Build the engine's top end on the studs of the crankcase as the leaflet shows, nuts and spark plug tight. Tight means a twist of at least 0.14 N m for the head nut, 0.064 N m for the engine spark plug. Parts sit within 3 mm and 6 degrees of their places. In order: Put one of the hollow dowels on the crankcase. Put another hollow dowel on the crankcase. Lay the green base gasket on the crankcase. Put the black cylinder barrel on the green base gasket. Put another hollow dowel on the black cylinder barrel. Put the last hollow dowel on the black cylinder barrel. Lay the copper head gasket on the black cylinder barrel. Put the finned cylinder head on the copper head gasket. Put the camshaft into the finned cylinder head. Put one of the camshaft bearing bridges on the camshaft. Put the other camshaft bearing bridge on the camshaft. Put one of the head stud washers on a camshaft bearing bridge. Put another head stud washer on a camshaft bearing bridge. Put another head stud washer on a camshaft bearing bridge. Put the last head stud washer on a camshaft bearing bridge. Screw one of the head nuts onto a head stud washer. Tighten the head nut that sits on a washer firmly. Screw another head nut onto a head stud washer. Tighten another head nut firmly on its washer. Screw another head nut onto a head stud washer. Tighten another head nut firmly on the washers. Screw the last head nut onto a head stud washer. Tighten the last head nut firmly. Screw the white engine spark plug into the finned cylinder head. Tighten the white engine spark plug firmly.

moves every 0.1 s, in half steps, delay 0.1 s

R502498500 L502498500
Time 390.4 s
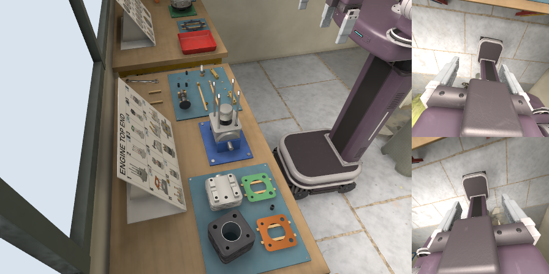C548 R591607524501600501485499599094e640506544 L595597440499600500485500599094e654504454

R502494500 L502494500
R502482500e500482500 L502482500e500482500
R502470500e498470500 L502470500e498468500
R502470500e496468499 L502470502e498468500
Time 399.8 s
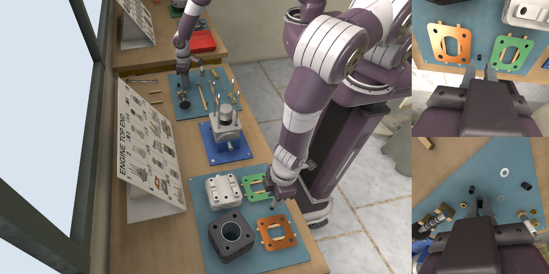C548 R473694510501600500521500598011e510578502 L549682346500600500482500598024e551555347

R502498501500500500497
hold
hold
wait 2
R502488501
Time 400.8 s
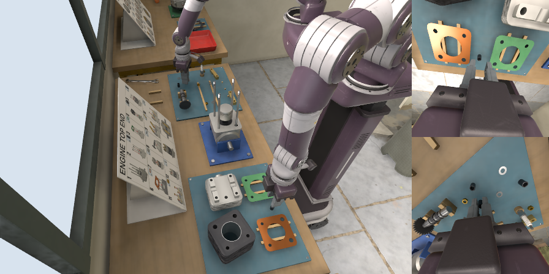C548 R474689510501600500521500598011e510573502 L549682346500600500482500598024e551555347

R521422460500504500500
R534430443500506500500
R542438429501508498500
R544442421501510498500
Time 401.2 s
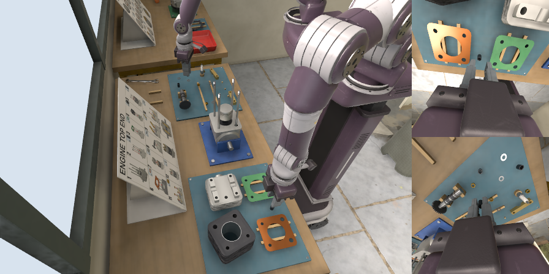C548 R478673502500600500523500597011e513555496 L549682346500600500482500598024e551555347

R547444418499510498500
R547444418498508499500
R547444419498508499500
R547444418499510498500
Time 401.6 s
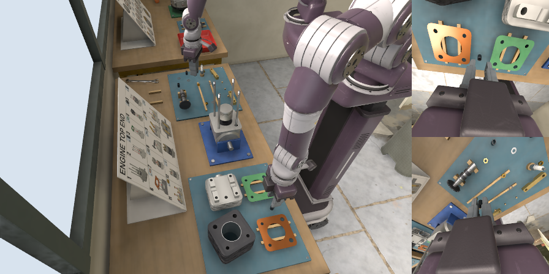C548 R487660485500600501530499595011e519541484 L549682346500600500482500598024e551555347

R547446419499510498500
R547444418499508498500
R547444418498508499500
R545444419498508499500
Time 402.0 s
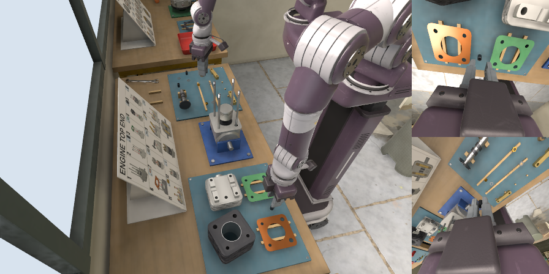C548 R497649467500600501537499593011e528529473 L549682346500600500482500598024e551555347

R545444419499508498500
R547444418499510498500
R547446418499510498500
R547446419498508499500
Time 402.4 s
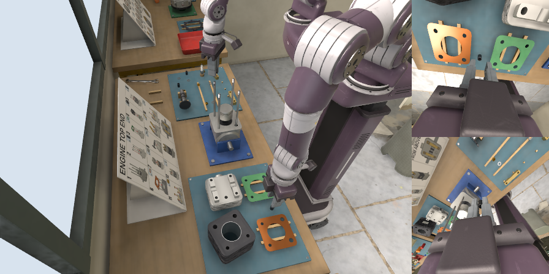C548 R507637450500600502543499590011e540520464 L549682346500600500482500598024e551555347

R547444419498508499500
R547444418499508498500
R545446419499510498500
R542462429499510498500
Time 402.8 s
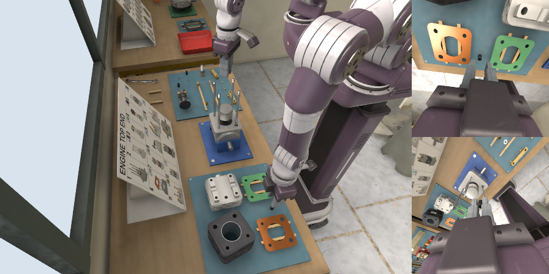C548 R517625432500600502548499588011e552514458 L550682346500600500482500598024e551555347

R536480437498508499500
R525506455498508499500
R518524472498508499500
R509530488498508499500
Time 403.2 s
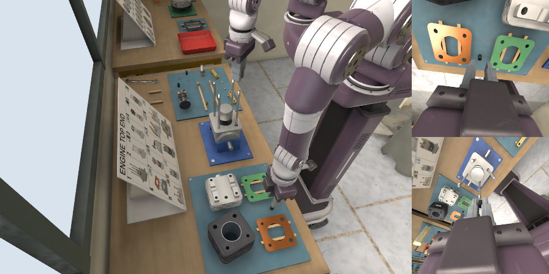C548 R524621419500600502554498584011e557513453 L550682346500600500482500598024e551555347

R504524499498506499500
R501514502498504499500
hold
hold
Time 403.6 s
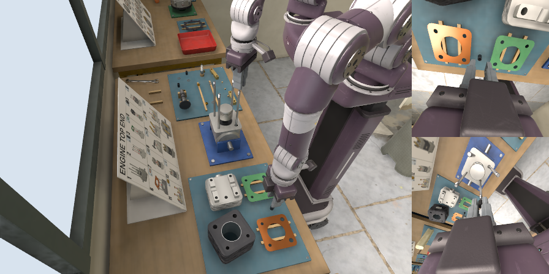C548 R525626417500600501558499581011e555516450 L549682346500600500482500598024e551555347

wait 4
R503498505
hold
hold
hold
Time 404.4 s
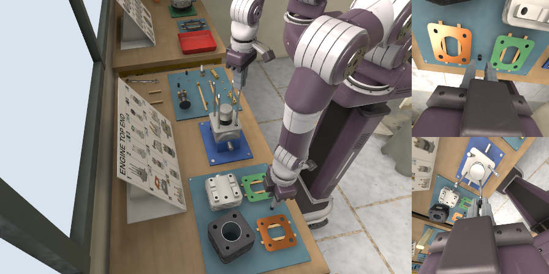C548 R525626417500600501558499581011e555516450 L549682346500600500482500598024e551555347

R501500502
R501502502
R501504504
R503506505
R503506505
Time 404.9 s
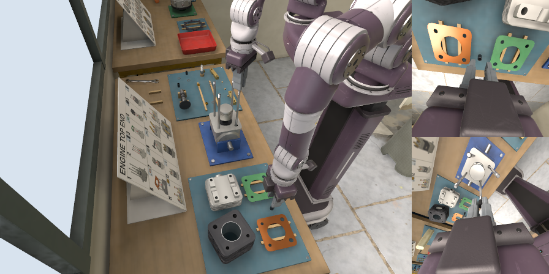C548 R525627417500600501558499581011e555516450 L549682346500600500482500598024e551555347

R503506503
R501504502
R501502502
hold
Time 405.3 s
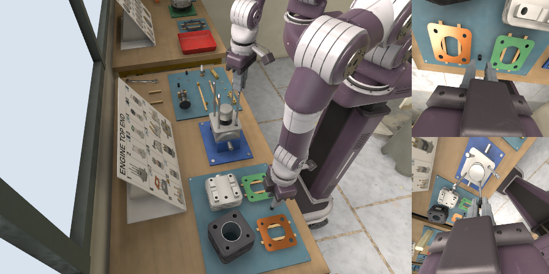C548 R525628417500600501558499581011e554517449 L549682346500600500482500598024e551555347

hold
R501500502 L501506502
R501502502 L501514502
R501508502 L502526501
R501514502501500502500 L500534500
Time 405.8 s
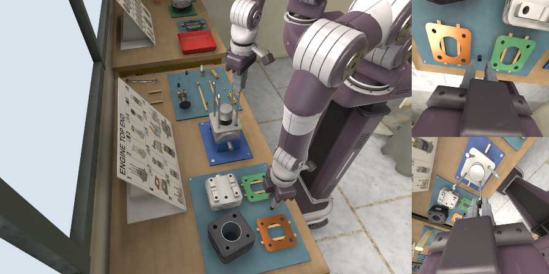C548 R525629418500600501558499581011e554517449 L550684346500600500482500598024e550557346

R501516502506500508500 L502536501
R501514502509500513500 L502530501
R503510505513500520500 L501518502
R503506505518500526500 L501508502
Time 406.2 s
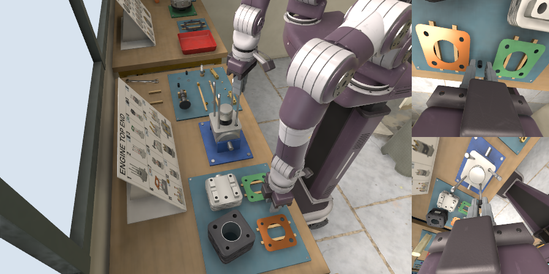C548 R525632418495600505558499581011e554519446 L549691345500600500482500598024e549565345

R503504505520500526500 L501502502
R503504505520500526500 L501500502500502500497
R503504505518500526500 L501498502500502500496
R503504505518500524500 L501498502500500500497
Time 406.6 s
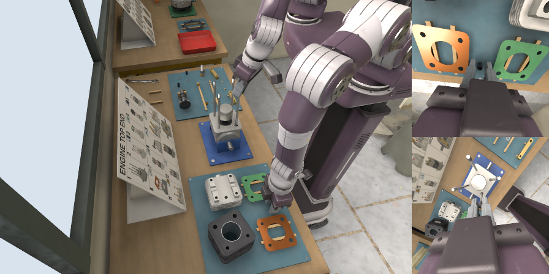C548 R524633418475595519558499581011e560522441 L550693345500600500482500598021e549566345

R505504505520500524500
R503504505520500526500 L499498502500500500497
R503504505518500524500
R503504505517500521500 L502498501499500502497
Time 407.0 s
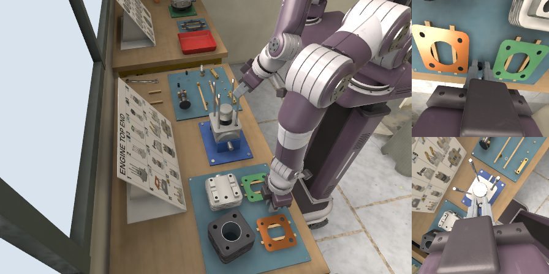C548 R524634418457584532558499581011e565527434 L549693345500600500482500598015e549566345

R503510505510500515500
R505514505506500508500 L501498502500500500497
R505518505502500501500
R505526505497500495500
